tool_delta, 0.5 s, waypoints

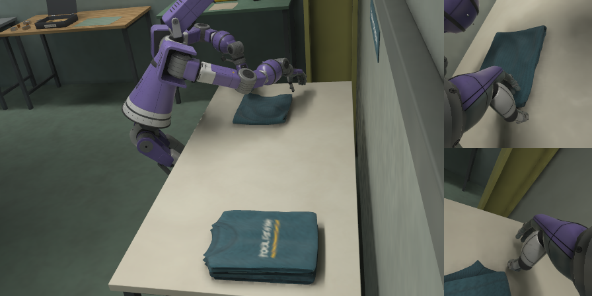R 282 1006 2347, 15 98 12, 68 -19 71, 54, tips 15 12 124, 21 81 125, 4 81 125, -13 82 122. L -11 988 2358, -14 97 22, -52 -26 82, 55, tips 15 -12 124, 21 -81 125, 4 -82 126, -13 -82 121. Base. Camera 1858, -6 50 87, 99 13 0

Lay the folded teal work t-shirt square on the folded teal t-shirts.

R504477468519502470500t500500500i500500500m500500500r500500500 L494501484504517432499t500500500i500500500m500500500r500500500 B500500500
